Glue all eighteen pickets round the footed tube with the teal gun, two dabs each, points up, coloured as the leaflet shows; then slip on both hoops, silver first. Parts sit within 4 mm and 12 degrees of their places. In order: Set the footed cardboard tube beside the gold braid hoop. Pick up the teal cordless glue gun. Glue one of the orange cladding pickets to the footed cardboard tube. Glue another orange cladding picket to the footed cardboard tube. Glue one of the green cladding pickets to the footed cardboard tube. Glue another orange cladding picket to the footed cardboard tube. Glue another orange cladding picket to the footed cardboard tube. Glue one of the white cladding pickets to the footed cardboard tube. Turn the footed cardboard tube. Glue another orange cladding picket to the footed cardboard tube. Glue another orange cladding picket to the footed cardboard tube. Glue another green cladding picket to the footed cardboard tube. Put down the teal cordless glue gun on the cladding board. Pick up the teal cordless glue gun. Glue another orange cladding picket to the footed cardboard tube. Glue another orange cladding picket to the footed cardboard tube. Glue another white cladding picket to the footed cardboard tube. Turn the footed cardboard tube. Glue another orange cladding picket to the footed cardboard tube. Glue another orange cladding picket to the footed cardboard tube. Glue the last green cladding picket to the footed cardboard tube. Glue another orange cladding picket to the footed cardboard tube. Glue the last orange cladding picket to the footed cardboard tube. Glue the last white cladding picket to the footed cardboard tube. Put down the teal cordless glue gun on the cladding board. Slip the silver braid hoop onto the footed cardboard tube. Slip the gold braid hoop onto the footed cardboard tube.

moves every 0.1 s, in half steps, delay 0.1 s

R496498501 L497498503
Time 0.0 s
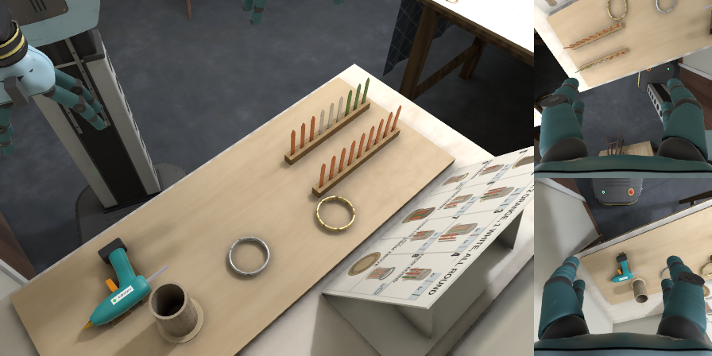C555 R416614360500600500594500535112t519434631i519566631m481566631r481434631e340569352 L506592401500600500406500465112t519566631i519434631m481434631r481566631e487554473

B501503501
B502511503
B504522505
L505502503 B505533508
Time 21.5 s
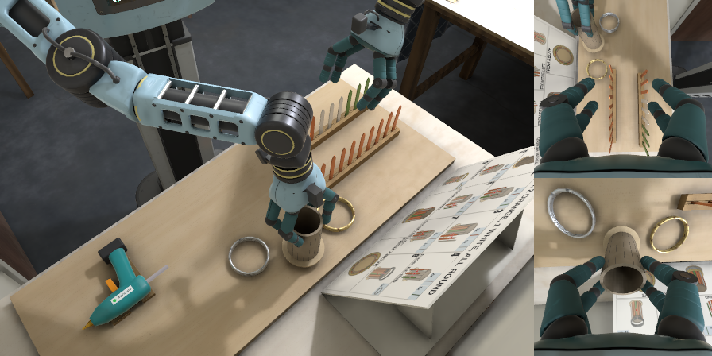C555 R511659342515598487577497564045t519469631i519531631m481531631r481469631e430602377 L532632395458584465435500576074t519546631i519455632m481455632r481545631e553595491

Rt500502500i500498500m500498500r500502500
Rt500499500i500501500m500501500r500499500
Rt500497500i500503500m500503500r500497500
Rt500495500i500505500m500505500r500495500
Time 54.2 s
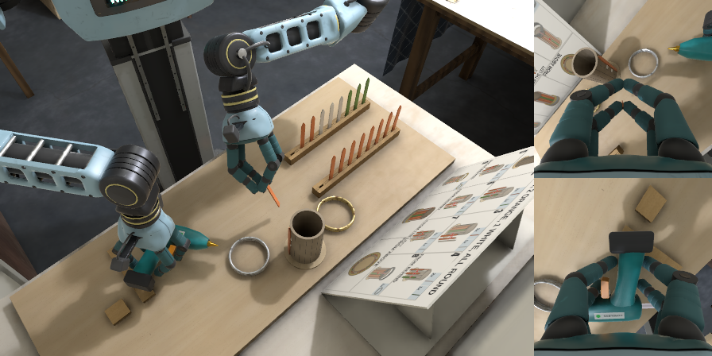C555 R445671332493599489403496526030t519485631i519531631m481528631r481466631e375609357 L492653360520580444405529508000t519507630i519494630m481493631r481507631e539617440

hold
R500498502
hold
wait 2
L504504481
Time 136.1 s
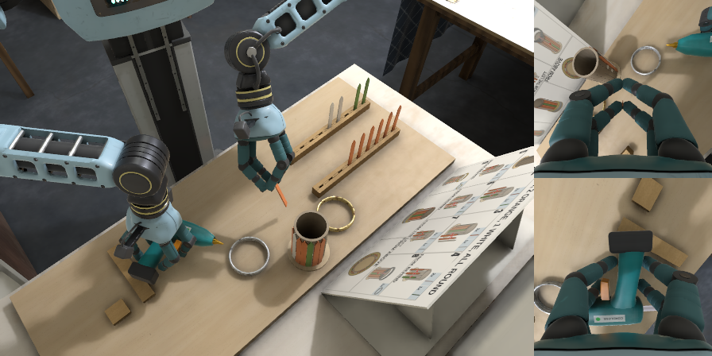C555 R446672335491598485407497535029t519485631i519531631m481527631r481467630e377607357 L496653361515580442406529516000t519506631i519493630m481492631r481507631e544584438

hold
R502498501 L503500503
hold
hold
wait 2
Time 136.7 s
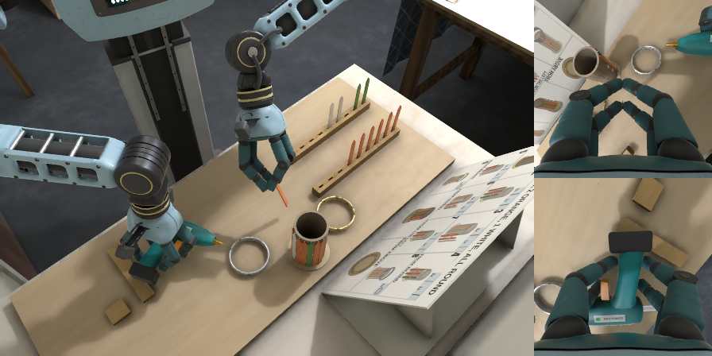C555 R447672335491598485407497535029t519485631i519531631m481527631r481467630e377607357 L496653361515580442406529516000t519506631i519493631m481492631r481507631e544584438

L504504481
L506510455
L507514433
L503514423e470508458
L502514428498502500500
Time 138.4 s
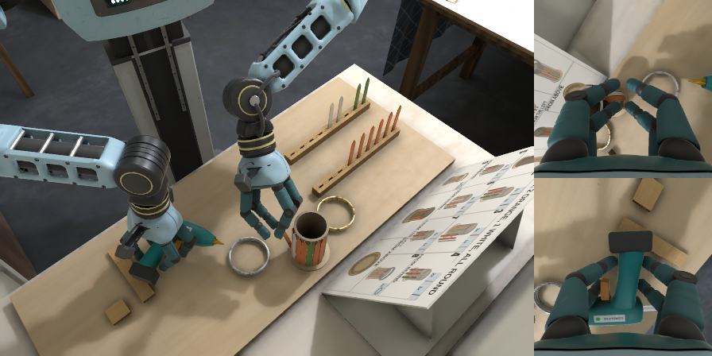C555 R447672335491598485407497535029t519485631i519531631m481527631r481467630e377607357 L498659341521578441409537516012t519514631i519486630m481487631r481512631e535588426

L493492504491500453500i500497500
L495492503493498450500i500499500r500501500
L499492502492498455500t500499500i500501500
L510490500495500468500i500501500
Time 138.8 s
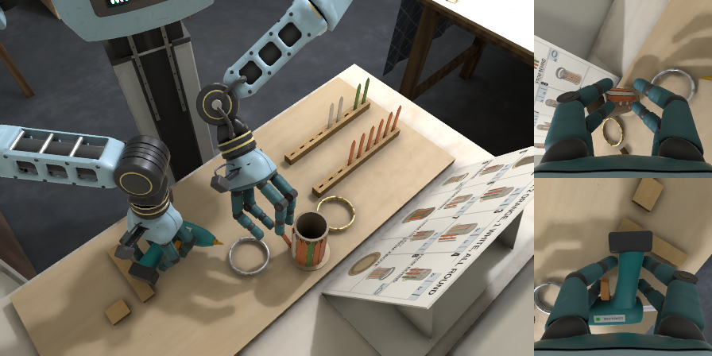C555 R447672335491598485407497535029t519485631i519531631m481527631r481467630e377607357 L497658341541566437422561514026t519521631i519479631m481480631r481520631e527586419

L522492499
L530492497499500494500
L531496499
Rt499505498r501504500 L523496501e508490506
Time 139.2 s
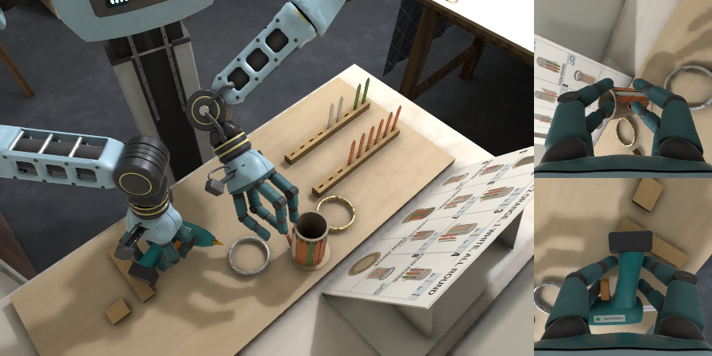C555 R447672335491598485407497535029t519485631i519531631m481527631r481467630e377607357 L501656340550558436432572512024t519520631i519480631m481480631r481520631e525586418

L515498501e502496501
L508498500e500496500
L504498501
L507498503
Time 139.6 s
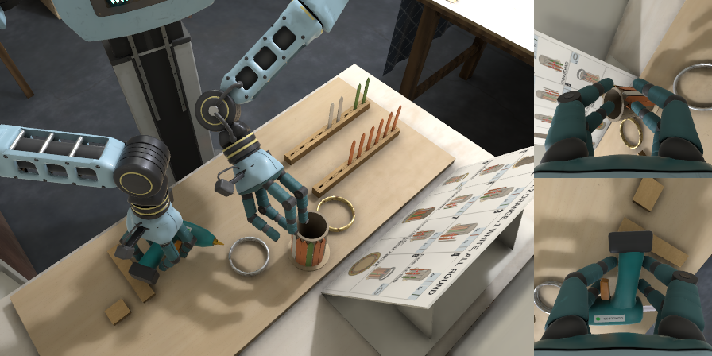C555 R447672335491598485407497535029t519485631i519531631m481527631r481466631e377607357 L504656340550558436432572512024t519520631i519480631m481480631r481520631e526585418

L507498503
hold
hold
hold
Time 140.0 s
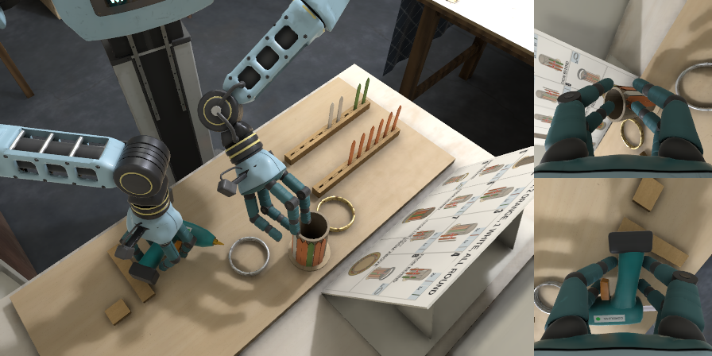C555 R447672335491598485407497535029t519485631i519531631m481527631r481466631e377607357 L505656340550558436432572512024t519520631i519480631m481480631r481520631e526585419

L492478510503504505500t500496500i500505500m500504500r500495500
L487460524507510511500
L502458553510516516500t500496500m500504500
L526472584511520522500i500504499m500503499r500496499e579462582
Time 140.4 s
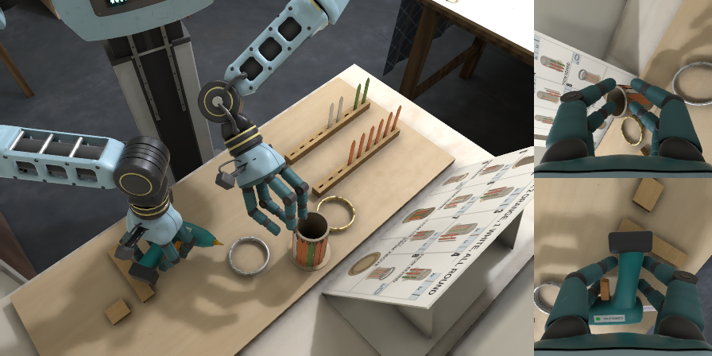C555 R447672334491598485407497535029t519485631i519531631m481527631r481466631e377607357 L503651343544562436429568517016t519516631i519484631m481484631r481516631e531581423

L545486607514522524500t500496498i500508497m500508497r500492497
L556494616514522525500t500499500i500502499m500502500r500497499
L556498618515522527500t500497499i500505498m500505498r500494498
L556500618515522527500t500497500i500504499m500504499e577516673
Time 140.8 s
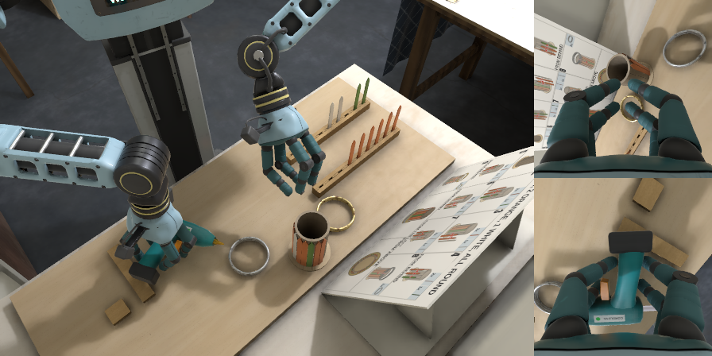C555 R447672335491598485407497535029t519485631i519531631m481527631r481466631e377607357 L512650361526573436423556532009t519514630i519489629m481488629r481511629e547577444

L554500617517524527500t500501501i500496502m500497502r500504502e559536683
R503496505 L556500616517524527500e539548694
R523494517498504500500 L557498614515524527500m500495502r500506502e511558690
R546490532498510500500 L558500616514524525500
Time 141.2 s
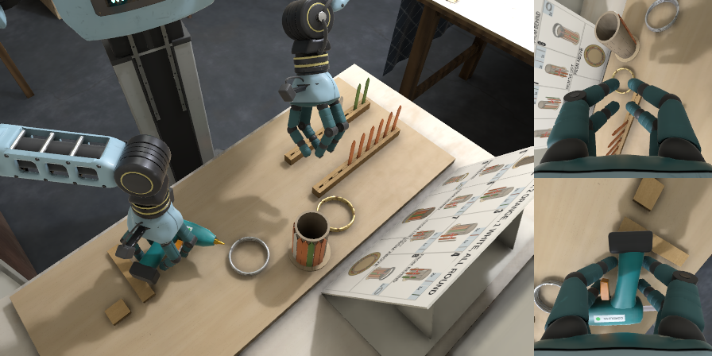C555 R447672335491598485407497535029t519485631i519531631m481527631r481466631e377607357 L520650379508580441421541546011t519514631i519487631m481487631r481513631e555582469

R577486548498516500500 L557500614514524525500
R598482559498520500500 L557500614514524525500
R609484561498522500500 L557500614515524527500
R609486555498522499500 L555500614517524527500
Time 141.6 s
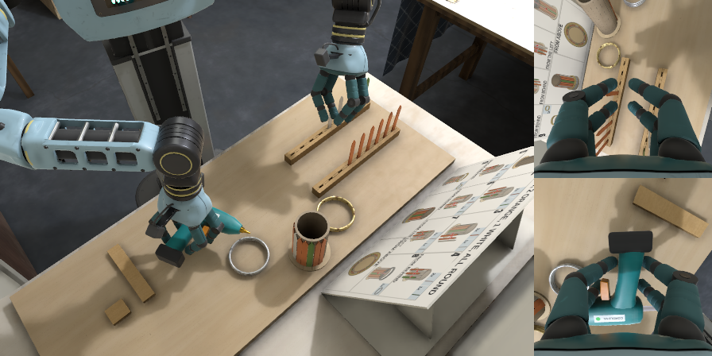C555 R463669344488598485411496546029t519485631i519531631m481527631r481466631e393608358 L531650401485585449424523561013t519515631i519485631m481485631r481515631e548594505

R593488530 L555500613517524527500
R573492506 L552500609514524525500
R541496492500502498500 L545500596514522524500
L535500580511518520500
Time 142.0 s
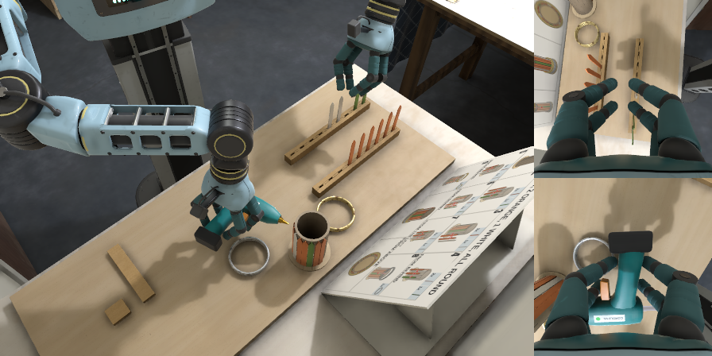C555 R477668347487598485414497551029t519485631i519531631m481527631r481466631e406608362 L539651418468585458430508571013t519515631i519485631m481485631r481515631e542599515

L520500551509512512500
L508500527
hold
L499498502
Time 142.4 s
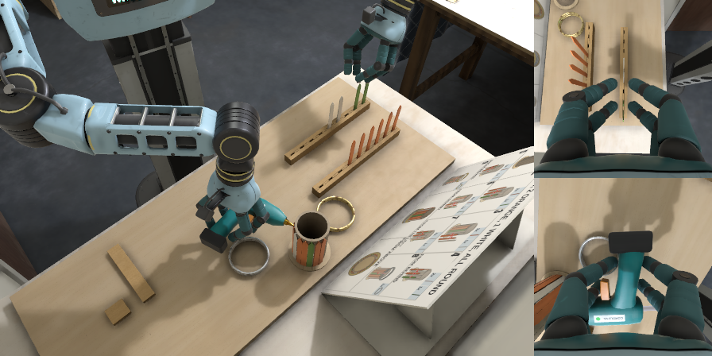C555 R478668347488598485414497552029t519485631i519531631m481527631r481466631e409608363 L543651426459584464434500576013t519515631i519485631m481485631r481515631e539600518

hold
hold
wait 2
R496496499 L496498501
hold
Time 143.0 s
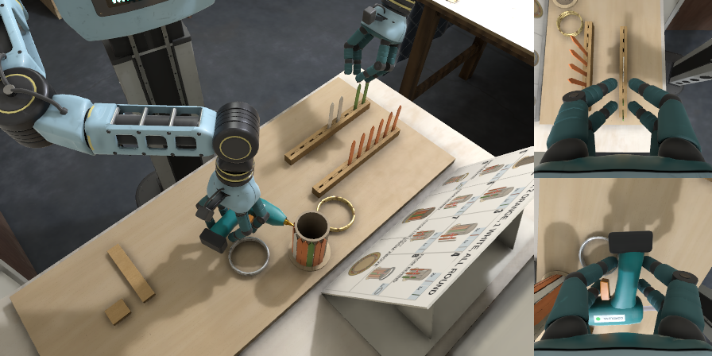C555 R478668347488598485414497552029t519485631i519531631m481527631r481466631e409608363 L543651426459584464435500576013t519515631i519485631m481485631r481515631e539599518

hold
hold
Rt500507497i499492499m500492498r500507499
Rt500510495i500485497m500486496r500514497
Rt500512495i500483496m500483495r500516497
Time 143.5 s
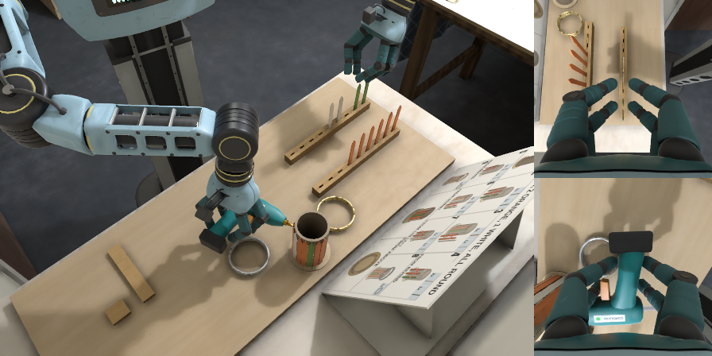C555 R478668346488598485414497552029t519486631i519531631m481527631r481467631e408608363 L543651426459584464435500576013t519515631i519485631m481485631r481515631e539599518

Ri500482496
Rr500511498
Rt500511496r500509498
hold
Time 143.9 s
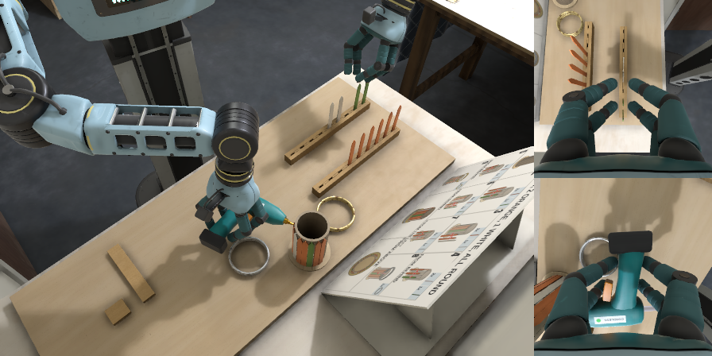C555 R478668346488598485414497552028t519486630i519530631m481526631r481471630e408608363 L543651426459584464435500576013t519515631i519485631m481485631r481515631e539599518

Rt500510496i499485497m500485496r500508499 L496500501
Rt500509497i499488498m500488497r500505499 L496510501
Rt500507497i499490498m499490497r500503499 L496520501
Ri499491498m499491498r500503499 L496530501
R498502500t500506498i499492499m499492499 L496534501
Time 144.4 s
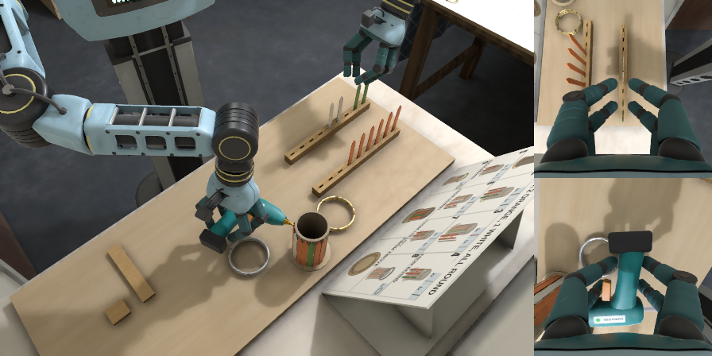C555 R478668346488598485414497552028t519486630i519530631m481526631r481469630e408608363 L543653426459584464435500576013t519515631i519485631m481485631r481515631e540599518

R498522500i499493499m499493499r500504500 L496532501
R496540501i499493499m499493499 L496526501
R497538503t500505499i499493499
Ri499493499m499494498 L498506500
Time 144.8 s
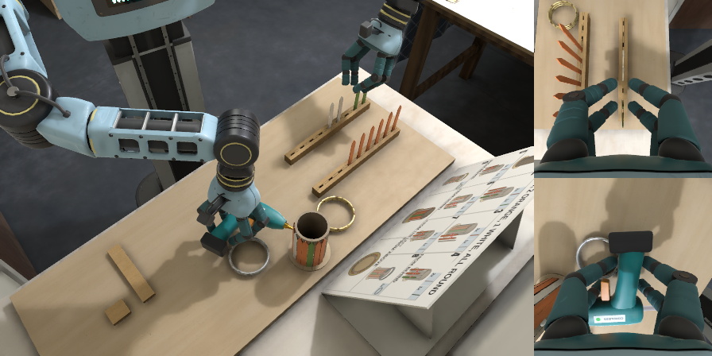C555 R478673346488598485414497552029t519486630i519531631m481527631r481467631e409609363 L542659426459584464435500576013t519515631i519485631m481485631r481515631e540599517

Ri499493499r500505499
hold
Ri499494499 L497498503
Rt500507497i499492498m499492498r500506499 Lt500496500i500505500m500505500r500495500
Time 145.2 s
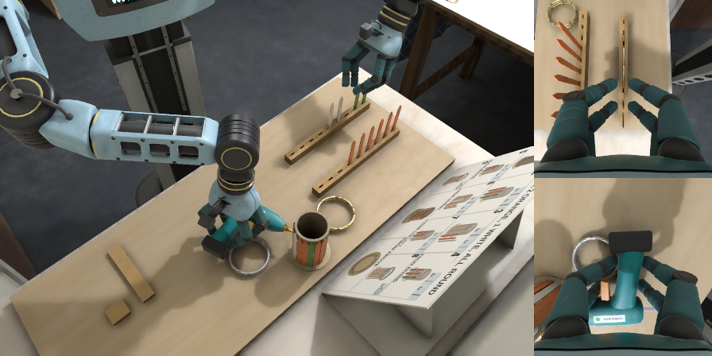C555 R478674347488598485414497552029t519485631i519531631m481527631r481467631e409610364 L542659426459584464435500576013t519515631i519485631m481485631r481515631e540599517

Rt500511496i499485497m500486497r500513498
Rt500512495i499483496m500484496r500515497 Lt500495500i500505500m500505500r500495500
Ri500482496 Lt500495500i500505500m500505500r500495500
Rm500484496r500512498 Lt500495500i500505500m500505500r500495500
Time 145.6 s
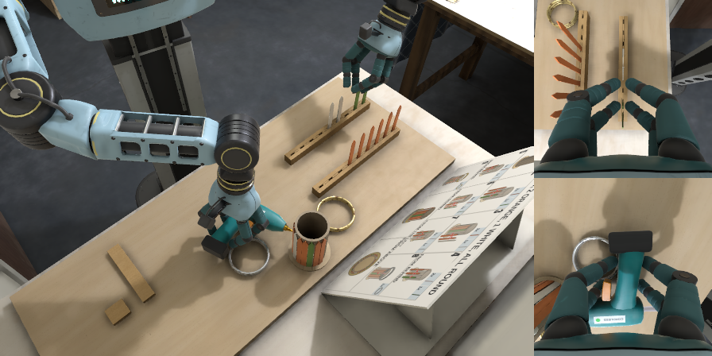C555 R478674346488598485414497552028t519486630i519530631m481526631r481470630e409610364 L542659426459584464435500576004t519510631i519490631m481490631r481510631e540599517

Rr500510498 Lt500495500i500505500m500505500r500495500
Lt500499500i500503499m500503499r500497499
Lt500496498i500508496m500508496r500492496
Lt500499498i500504497m500504497r500496497
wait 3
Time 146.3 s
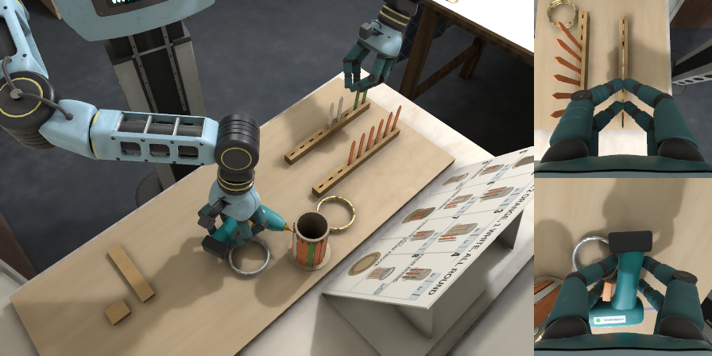C555 R478674346488598485414497552028t519486630i519530631m481526631r481471630e409610364 L542659426459584464435500576000t519507630i519494630m481493630r481507630e540599517

Rt500510496i500485497m500486496r500508499 L496470501i500503499
Rt500508497i500487497m500488497r500505499 L497442497500498498500
Rt500507497i500489498m500490498r500504499 L497426470497492495500
Ri500491498m500492498r500503499 L492434440494488491500
Rt499506498i500492499 L473460410491484490500
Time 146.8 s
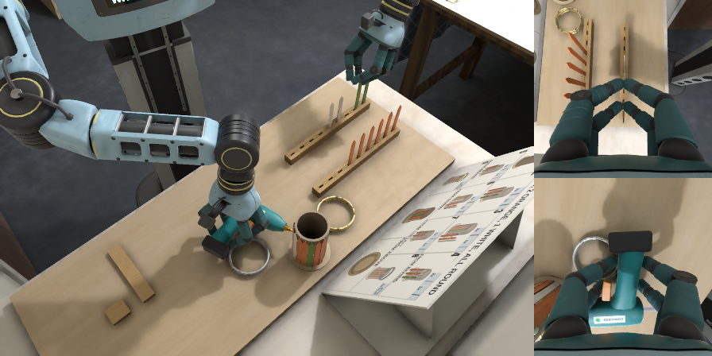C555 R478674347488598485414497552028t519486630i519530631m481526631r481469630e409610364 L543652425460584463433501575000t519507630i519494630m481493630r481507630e540599518

R494498501m500493499r500504500 L453488394489484490500
R478498513500504500500i500493499m500494499 L432506391489484488500
R454496525500508500500t500505498r500504500 L419512391489482488500
R426494527500512500500 L412510395489482488500
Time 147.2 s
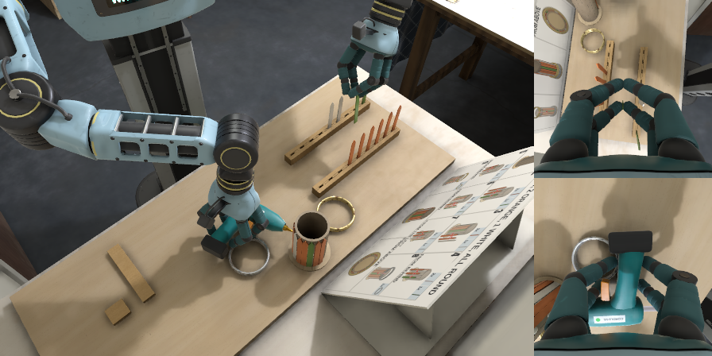C555 R476674347488598485415497553029t519485631i519531631m481527631r481467631e406611363 L535648405471585456426510567000t519507630i519494630m481493630r481507630e549593504

R406492522500516500500 L410510396487482489500
R396492510502518500500 L410512396487484489500
R396490502502518501500i500494499 L410514394487484489500e523456353
R407490497502516501500r500504499 L412514395487484489500e511454342
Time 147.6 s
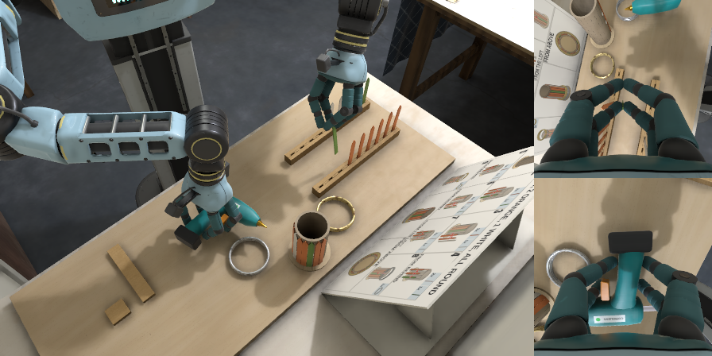C555 R464673351487598485419498559029t519485630i519531631m481527631r481467631e394611359 L523650389481584449421518559000t519507630i519494630m481493630r481507630e554590490

R425490497502512501500 L415512399489484488500
R452494499502508501500 L424510413489486490500
L439508430490490494500
L462504460493494496500
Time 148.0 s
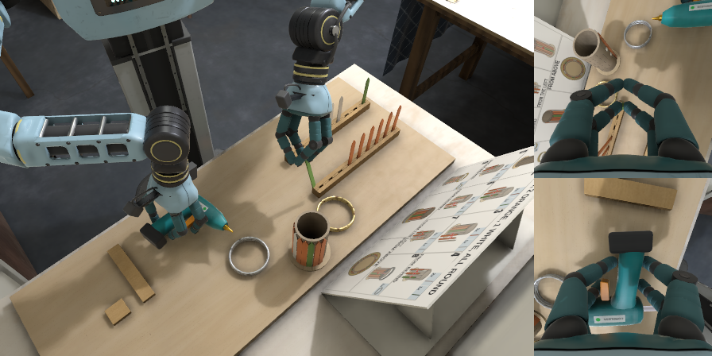C555 R450672350486598487424498565029t519486630i519531631m481527631r481467631e382610358 L509653371491582443418526551000t519507630i519494630m481493630r481507630e554583463

L483502481
hold
hold
hold
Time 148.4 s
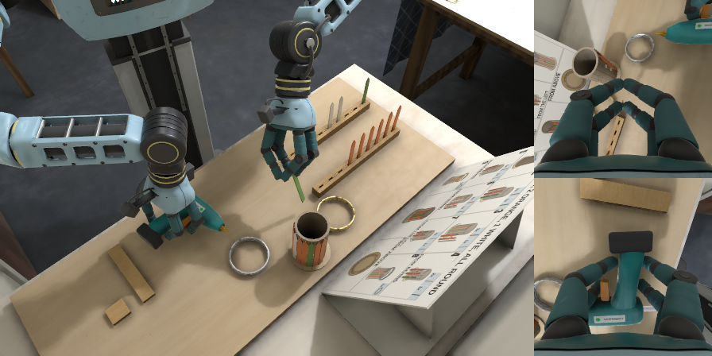C555 R449672350485598488424497565029t519486630i519531631m481527631r481467630e381610358 L504653366494580441417529548000t519507630i519494630m481493630r481507630e552584455

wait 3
L500498502
hold
hold
L499500502
hold
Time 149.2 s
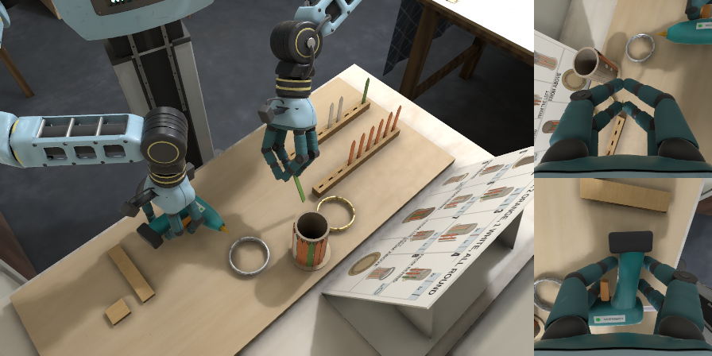C555 R449672350485598488424497565029t519486630i519531631m481527631r481467630e381610358 L504653366494580441417529548000t519507630i519494630m481493630r481507630e552584455

hold
L498500499
L495504479
L490510455500502500500
L480514433e474500430
L475516426e465502422
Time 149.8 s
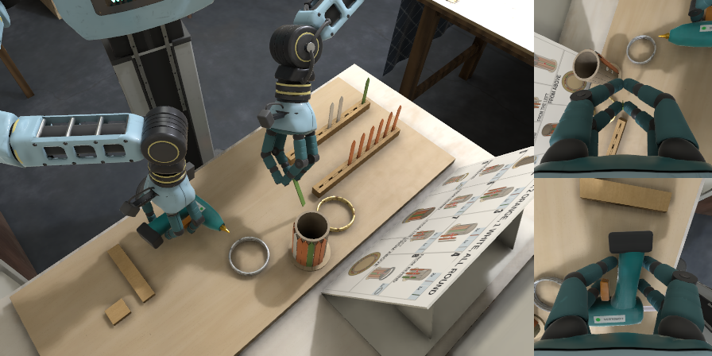C555 R449672350485598488424497565029t519486630i519531631m481527631r481467630e381610358 L504655361494580441417529548000t519507630i519494630m481493630r481507630e550585449

L476514430
L478512441
L487510460
L492508475
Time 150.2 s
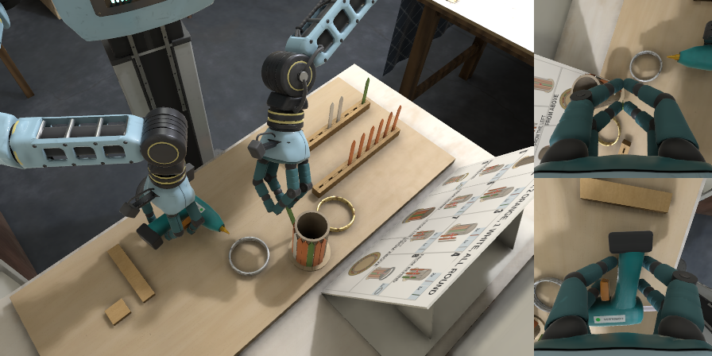C555 R449672350485598488424497565029t519486630i519531631m481527631r481467630e381610358 L500657350494581441418529549000t519507630i519494630m481493630r481507630e546585440

L497506486
L500504490
L499504496
L500504498
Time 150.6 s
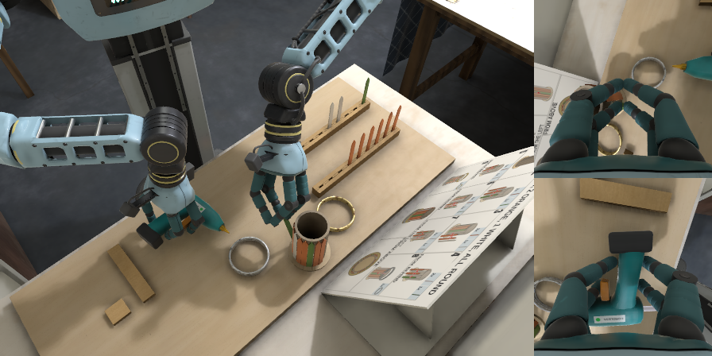C555 R449672350485598488424497565029t519486630i519531631m481527631r481467630e381610358 L500659346494580441418529549000t519507630i519494630m481493630r481507630e544586437

L497502503496500493500t500502500i500499499m500500499r500500499
L495498505491500486500t500508501i500492501m500493501r500507501
L492496508486500475500t500512501i500487501m500488501r500512501
L492494508480500466500i500488501m500489501r500511501
